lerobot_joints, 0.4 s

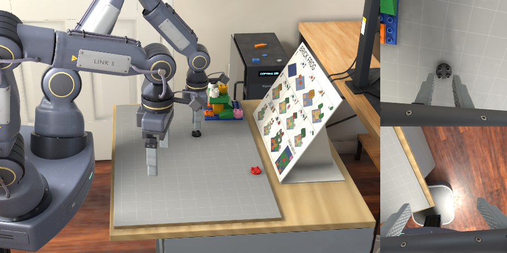R joints -21 15 -3 96 -19 76 24, 422 -161 287, 0 0 -100, 0 -100 0, 110. L joints 21 30 -10 101 -19 41 3, 414 417 59, -1 0 -100, 33 -94 0, 29. Torso joints 467. Base. Camera 689 -1326 1031, -15 86 -49, 99 17 1
{"right_j1.pos": -21.2, "right_j2.pos": 15.1, "right_j3.pos": -3.1, "right_j4.pos": 95.8, "right_j5.pos": -18.8, "right_j6.pos": 76.3, "right_j7.pos": 23.8, "right_grip.pos": 100, "left_j1.pos": 21.4, "left_j2.pos": 30.4, "left_j3.pos": -10.4, "left_j4.pos": 100.9, "left_j5.pos": -18.8, "left_j6.pos": 40.7, "left_j7.pos": 2.7, "left_grip.pos": 26, "t1.pos": 467.0, "forward.pos": 0.0, "left.pos": 0.0, "turn_left.pos": 0.0}

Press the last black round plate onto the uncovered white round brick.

{"right_j1.pos": -21.2, "right_j2.pos": 15.2, "right_j3.pos": -3.1, "right_j4.pos": 95.8, "right_j5.pos": -18.8, "right_j6.pos": 76.3, "right_j7.pos": 23.8, "right_grip.pos": 100, "left_j1.pos": 20.8, "left_j2.pos": 31.2, "left_j3.pos": -11.5, "left_j4.pos": 101.5, "left_j5.pos": -18.6, "left_j6.pos": 38.7, "left_j7.pos": 5.6, "left_grip.pos": 26, "t1.pos": 466.9, "forward.pos": 0.0, "left.pos": -0.1, "turn_left.pos": 0.0}
